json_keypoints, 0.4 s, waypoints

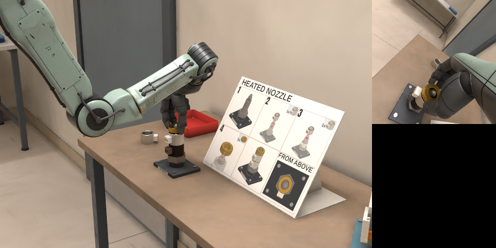R 583 -30 994, 0 0 -100, 32 95 0, 41, tips 20 25 149, 31 84 150, 7 85 150, -13 51 67. Camera -535 -1095 1561, 69 63 -34, 67 -74 -1
{"arm": {"points": [583.0, -30.6, 1113.7, 573.6, -59.1, 993.6, 593.3, -1.7, 993.8], "thumb": [19.6, 24.9, 148.8], "index": [31.0, 84.2, 149.9], "middle": [7.1, 85.2, 149.9], "ring": [-13.3, 50.8, 67.3]}}

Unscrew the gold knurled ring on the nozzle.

{"arm": {"points": [583.5, -30.1, 1113.8, 559.6, -57.6, 993.7, 607.6, -2.4, 993.8], "thumb": [19.7, 18.6, 148.8], "index": [30.5, 92.7, 150.0], "middle": [7.6, 92.5, 150.0], "ring": [-13.3, 49.7, 71.3]}}
